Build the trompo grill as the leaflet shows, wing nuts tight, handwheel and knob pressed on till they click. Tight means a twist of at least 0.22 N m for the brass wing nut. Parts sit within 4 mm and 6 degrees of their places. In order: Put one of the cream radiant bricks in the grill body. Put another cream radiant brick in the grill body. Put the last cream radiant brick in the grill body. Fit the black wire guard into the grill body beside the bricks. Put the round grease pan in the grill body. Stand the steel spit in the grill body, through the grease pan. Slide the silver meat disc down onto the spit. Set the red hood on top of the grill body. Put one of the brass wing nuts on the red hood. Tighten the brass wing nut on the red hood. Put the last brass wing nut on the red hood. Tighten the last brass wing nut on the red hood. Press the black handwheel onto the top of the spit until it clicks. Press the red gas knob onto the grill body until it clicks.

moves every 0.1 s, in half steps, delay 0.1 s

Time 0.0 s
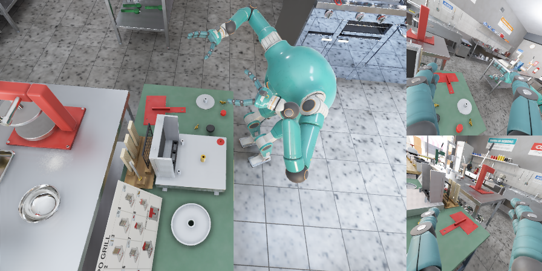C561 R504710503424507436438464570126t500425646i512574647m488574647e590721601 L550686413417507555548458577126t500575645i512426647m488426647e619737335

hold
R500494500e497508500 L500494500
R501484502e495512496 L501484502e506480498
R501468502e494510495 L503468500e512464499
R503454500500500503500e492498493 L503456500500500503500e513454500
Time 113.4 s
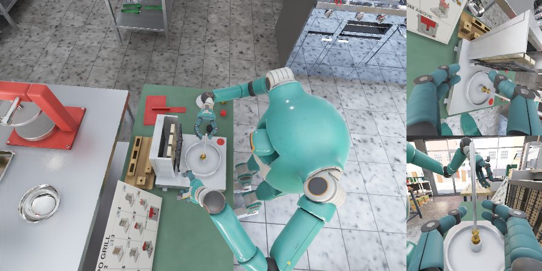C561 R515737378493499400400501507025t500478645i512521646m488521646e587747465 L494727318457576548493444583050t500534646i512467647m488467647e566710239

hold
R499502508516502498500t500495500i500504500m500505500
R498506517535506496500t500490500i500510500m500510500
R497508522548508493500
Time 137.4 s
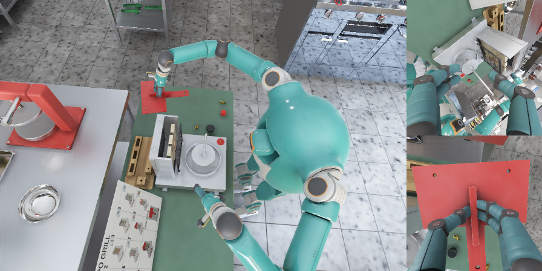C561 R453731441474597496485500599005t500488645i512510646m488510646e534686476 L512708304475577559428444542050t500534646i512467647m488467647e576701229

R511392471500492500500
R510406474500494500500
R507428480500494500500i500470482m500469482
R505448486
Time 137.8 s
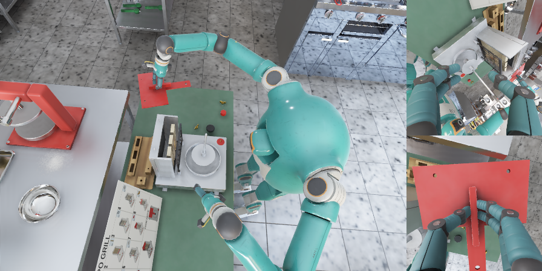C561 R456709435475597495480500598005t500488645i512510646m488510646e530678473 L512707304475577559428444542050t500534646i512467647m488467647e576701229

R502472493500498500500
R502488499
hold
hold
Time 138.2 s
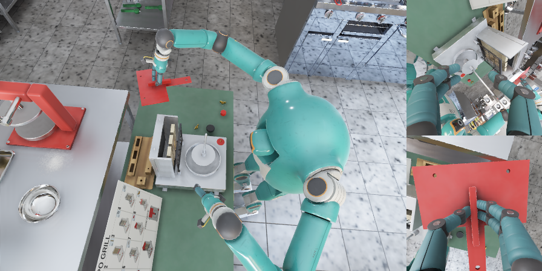C561 R456705434475597494478500598005t500488645i512510646m488510646e530677472 L512708304475577559428444542050t500534646i512467647m488467647e576701229

hold
B500502498
B501506493
B503511487
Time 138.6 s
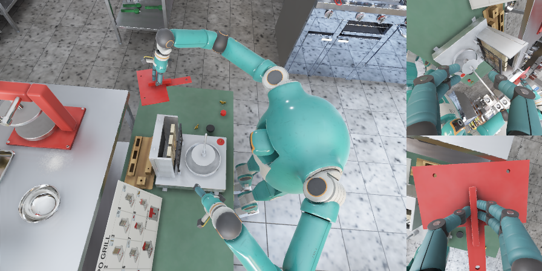C561 R457705435475597494479500598005t500488645i512510646m488510646e531677472 L512707304475577559428444542050t500534646i512467647m488467647e575701228

B504516483
B505520479
B506523474
B507526470
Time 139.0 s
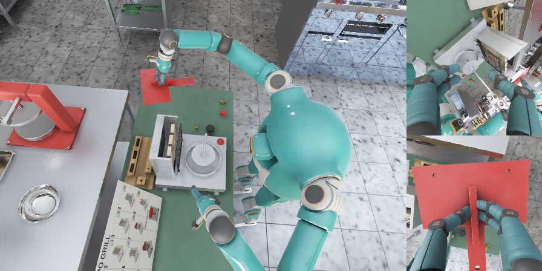C561 R461705435475597496485500599005t500488645i512510646m488510646e537677468 L508707302479577561431444547050t500534646i512467647m488467647e566701222

B507529466
B508532464
B509534461
B509536459
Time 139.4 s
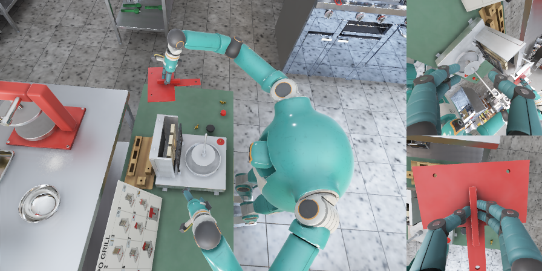C561 R469705437474597499496500600005t500488645i512510646m488510646e548677462 L501707299486577563437444554050t500534646i512467647m488467647e550701213

B510537458
Rt500535477 B510537458
B510537458
B509536459
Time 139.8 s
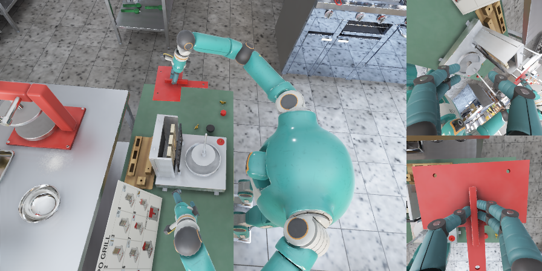C561 R478705438474597502509500600005t500488645i512510646m488510646e560677452 L492708297494577564444444562050t500534646i512467647m488467647e530701205

B509535460
B509534462
B508532464
B507529467
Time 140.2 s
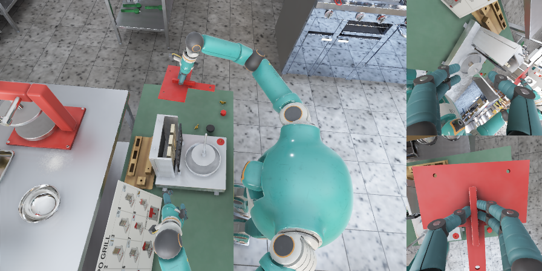C561 R487705437475597505521500598005t500488645i512510646m488510646e570677441 L484708295502577564452444568050t500534646i512467647m488467647e511701200

B507525471
B506522475
B504518480
R500498500 B503514484
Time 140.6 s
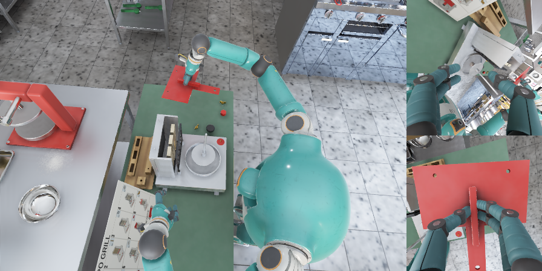C561 R492705436475597507528500596005t500488645i512510646m488510646e575677434 L478708295507577564457444571050t500534646i512467647m488467647e498701198

B502510489
B501506494
hold
hold
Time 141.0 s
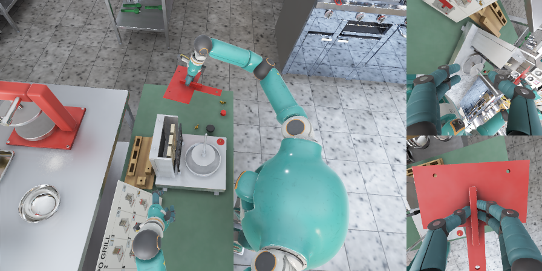C561 R494705435476597508530500595005t500488645i512510646m488510646e577677432 L477708295508577564459444572050t500534646i512467647m488467647e495701197

R512496473500490500500
R520494441500478500500
R520488414500468500500
R515484398500464500500
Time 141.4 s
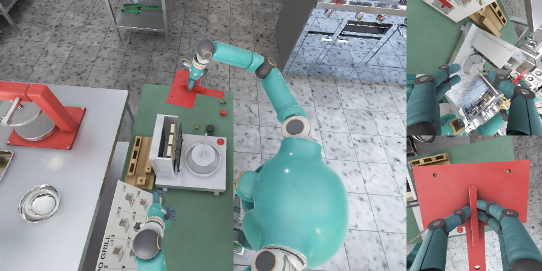C561 R497704425475597504516500599005t500488645i512510646m488510646e579677432 L477707295508577564459444572050t500534646i512467647m488467647e495701198

R499480390500474500500e475492494
R485474388500486500500e455478487
R470466389e437462478
R460462395e426458469
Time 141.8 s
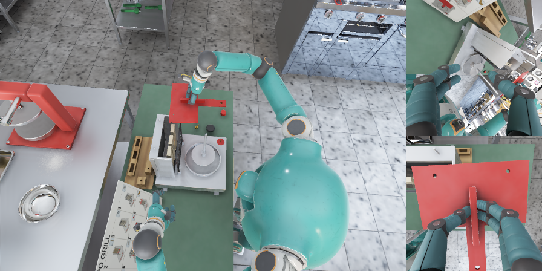C561 R494699400474597501503500600005t500488645i512510646m488510646e570673429 L477707295508577564459444572050t500534646i512467647m488467647e495701198

R451466397e421456463
R449474398499502498500e416468453
R453488403500504500500e419486451
R460502412501504502500e432496454
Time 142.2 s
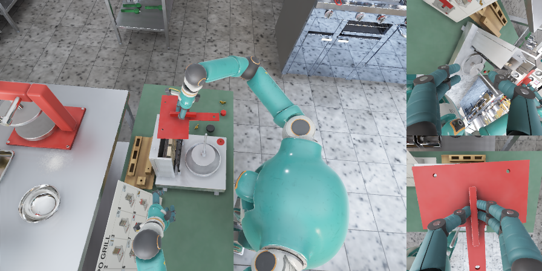C561 R484694378475597501505500600005t500488645i512510646m488510646e552666419 L477707295508577564459444572050t500534646i512467647m488467647e495701198

R472516431500504500500i500469481m500469481e450506465
R482510453e469504476
R493506475e486502488
hold
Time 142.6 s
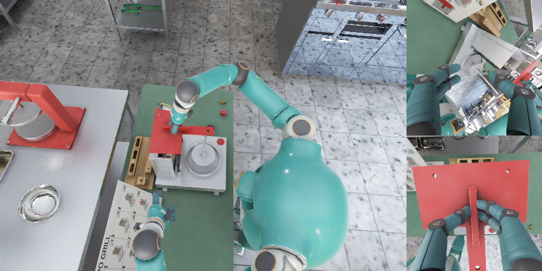C561 R479697367475597502507500600005t500488645i512510646m488510646e544668413 L477708295508577564459444572050t500534646i512467647m488467647e495701197

hold
hold
hold
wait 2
R495506504501504502500
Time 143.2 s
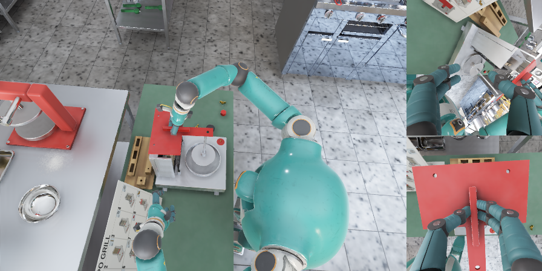C561 R479697367475597502506500600005t500488645i512510646m488510646e545668413 L477708295508577564459444572050t500534646i512467647m488467647e495701197

R491514505504508502500
R492516503504506502500
R498514501
R503514500
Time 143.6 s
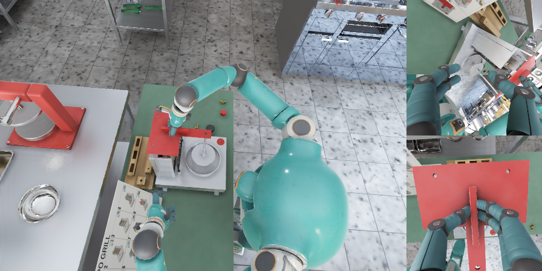C561 R478701368474596505510498599005t500488645i512510646m488510646e544669413 L477708295508577564459444572050t500534646i512467647m488467647e495701197

R503516500
R500518500
R500518500
R502510499
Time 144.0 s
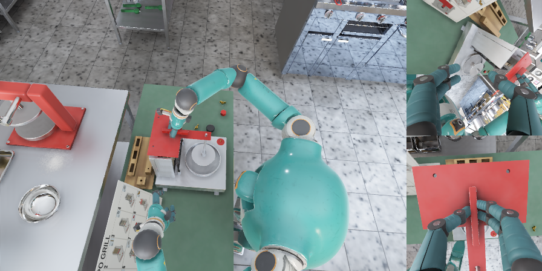C561 R478705368473596505510498599005t500488645i512510646m488510646e545672414 L477708295508577564459444572050t500534646i512467647m488467647e495701197

R502502499
hold
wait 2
R502502499502500499500
R502508499
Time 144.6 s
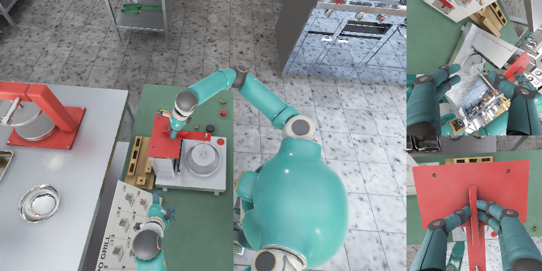C561 R478706368474596505510498599005t500488645i512510646m488510646e545672414 L477708295508577564459444572050t500534646i512467647m488467647e495701197

R502512499
R502514499
R502518499t500534478i500469480
R502520499
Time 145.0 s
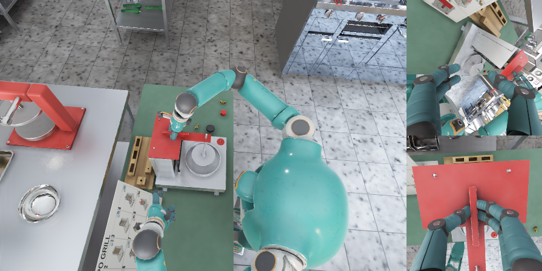C561 R478710368474596506510497599005t500488645i512510646m488510646e545674414 L477708295508577564459444572050t500534646i512467647m488467647e495701197

hold
R500500500
hold
hold
R500502500t500519491i500483492m500483492
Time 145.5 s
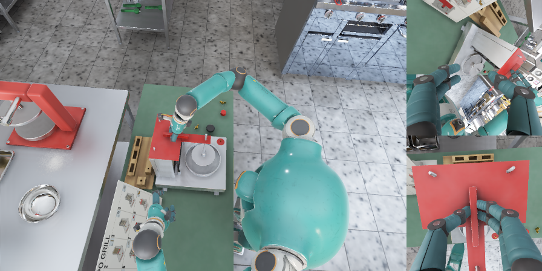C561 R478712368474596506510497599006t500487645i512511646m488511646e545675415 L477707295508577564459444572050t500534646i512467647m488467647e495701197

Rt500499500i500499500m500499500
Rt500498500i500501500m500501500
Rt500497500i500502500m500503500
Rt500497500i500503500m500503500
Rt500493500i500509500m500509500
Rt500492500i500510500m500512500
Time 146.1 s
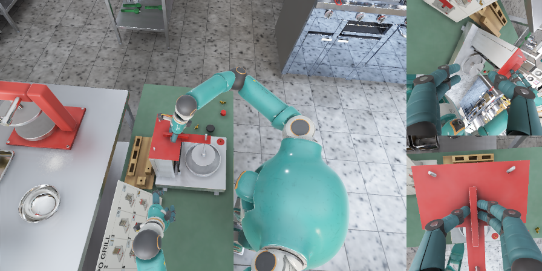C561 R478712367474596506510497599014t500483645i512515646m488514646e545675415 L477708295508577564459444572050t500534646i512467647m488467647e495701197

Rt500494500i500507500m500512500
Rm500510500
Ri500501500m500507500
R500486500
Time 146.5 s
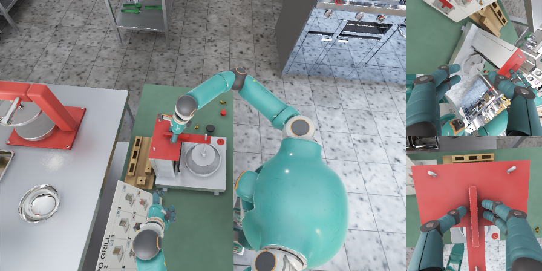C561 R478712367474596506510497599029t500477645i512521646m488526646e545675415 L477708295508577564459444572050t500534646i512467647m488467647e495701197

R500464500m500502501
R500452500m500496500
R500456500
R500470500m500495500
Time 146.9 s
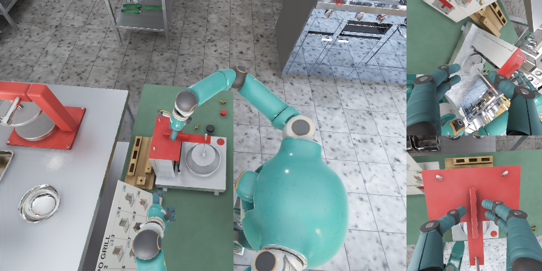C561 R478704368474596506510497599029t500477645i512522646m488525646e544671414 L477707295508577564459444572050t500534646i512467647m488467647e495701197

hold
R500498500
hold
hold
R520494523500502497500t500496500i500504500m500504500
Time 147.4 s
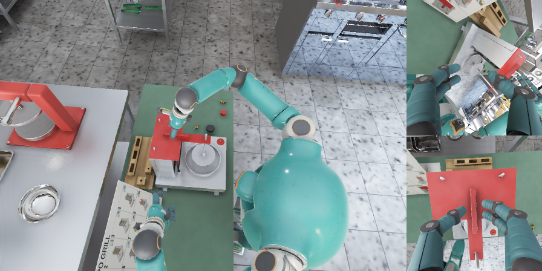C561 R478702367474596506510497599028t500477645i512522646m488522646e544670413 L477708295508577564459444572050t500534646i512467647m488467647e495701197

R539492548499502496500
R556500570499504496500i500504500m500503500e567494547
R563512582500506493500e580496552
R563526588498506491500
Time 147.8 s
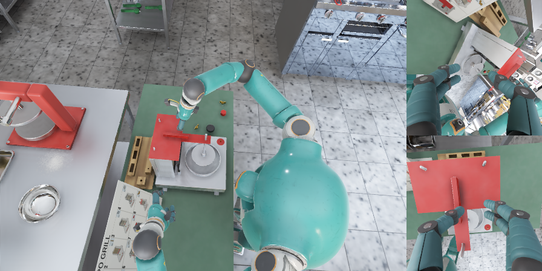C561 R489702382478597506513497599035t500473645i512526647m488526646e557669423 L477707295508577564459444572050t500534646i512467647m488467647e495701197

R557542590498506491500
R546552593498506491500
R538560592498506491500
R531566592498506491500
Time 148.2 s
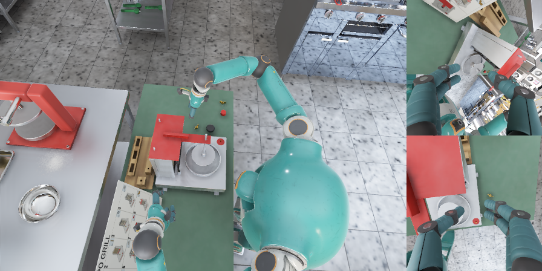C561 R500713402484599506517497598036t500473645i512526647m488526646e574673431 L477708295508577564459444572050t500534646i512467647m488467647e495701197

R524566593498506491500
R521568593498506491500
R520570591498504491500
R523574589500504493500
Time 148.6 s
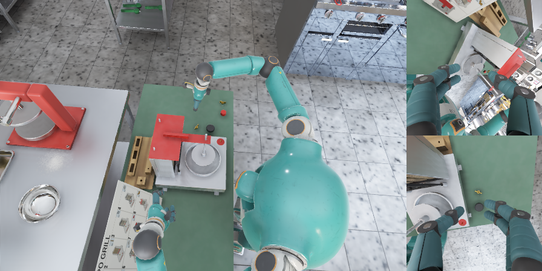C561 R505728422491600505521497598036t500473645i512526647m488526646e583677433 L477708295508577564459444572050t500534646i512467647m488467647e495701197

R527576585500504493500
R535576579500502493500e528510504
R542578574
R552578568500502497500
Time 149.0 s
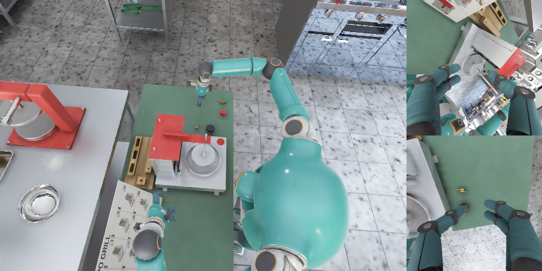C561 R513745440496600504522497597036t500473645i512526647m488526646e589680434 L477707295508577564459444572050t500534646i512467647m488467647e495701197

R559580563499502496500
R564578560
R570576558500500497500
R574574554
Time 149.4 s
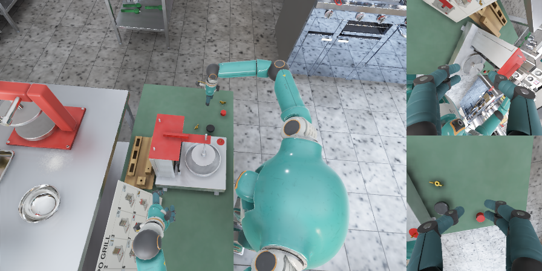C561 R527762454499600504523496597036t500473645i512526647m488526646e597683435 L477708295508577564459444572050t500534646i512467647m488467647e495701197

R576570553
R573564549500500497500
R567556544
R554544534
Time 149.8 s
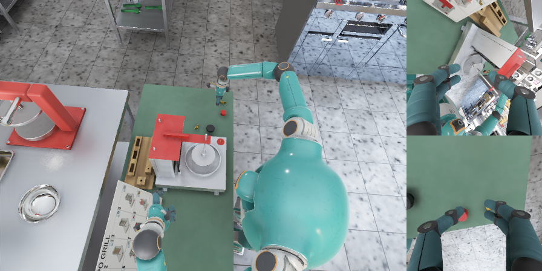C561 R543776465501600504522496597036t500473645i512526647m488526646e604685435 L477707295508577564459444572050t500534646i512467647m488467647e495701197

R538528524
R520514513
hold
hold
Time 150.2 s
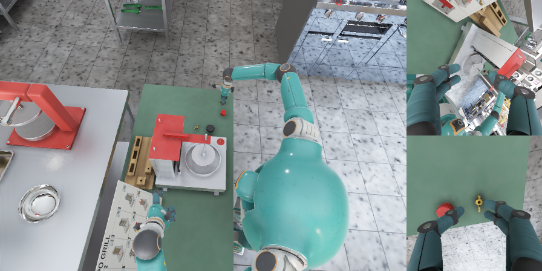C561 R548780468501600505522495597036t500473645i512526647m488526646e606686435 L477707295508577564459444572050t500534646i512467647m488467647e495701197

hold
hold
R502512509t500504500i500496500m500496500
R502526516500502500500i500495500m500495500
R503532513t500504500
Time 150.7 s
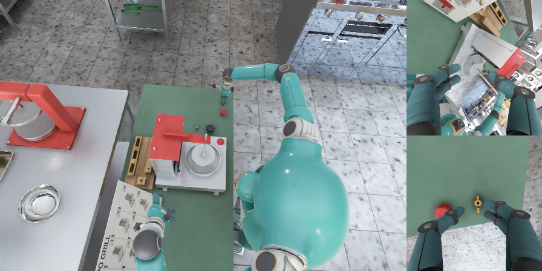C561 R549783470501600504523495597031t500475645i512524647m488523647e605689435 L477707295508577564459444572050t500534646i512467647m488467647e495701197

R500530507t500503499i500497499m500497499
R501528502t500513496i500490497m500490497
R501526502t500504499i500497499m500497499e487512500
R501516502t500510497i500492498m500492498
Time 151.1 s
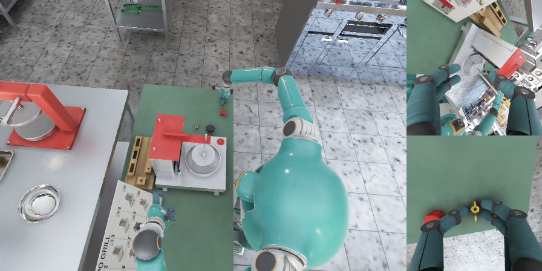C561 R549789471501600504523495597014t500485643i512516645m488516645e603693434 L477707295508577564459444572050t500534646i512467647m488467647e495701197

Rt500493503i500504502m500504502
Rt500492504
Rt500490504i500506502m500507502
Rt500490504i500505502m500506502
